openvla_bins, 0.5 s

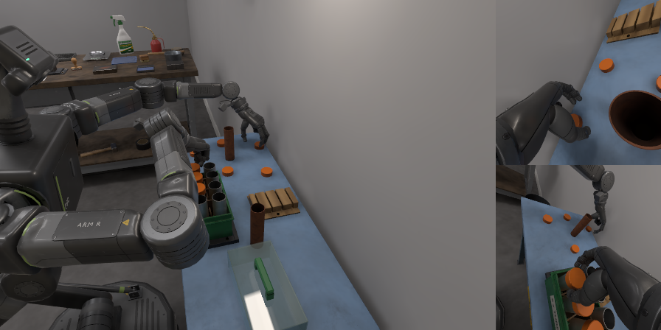R -169 8 885, -1 81 58, 45 -52 73, 48, tips 15 15 124, 23 79 126, 7 78 126, -10 41 62, -21 39 56. L 22 -99 1195, 1 82 57, -91 -23 35, 57, tips 15 -11 124, 24 -82 125, 6 -83 125, -10 -40 66, -21 -39 60. Base. Camera 659, 0 -82 -57

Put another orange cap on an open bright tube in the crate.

129 119 121 128 128 128 127 128 128 128 128 127 128 128 128 128 128 127 130 128 128 129 129 120 124 130 131 128 152 128 128 128 128 128 128 128 128 128 128 128 128 128 128 128 128 128 128
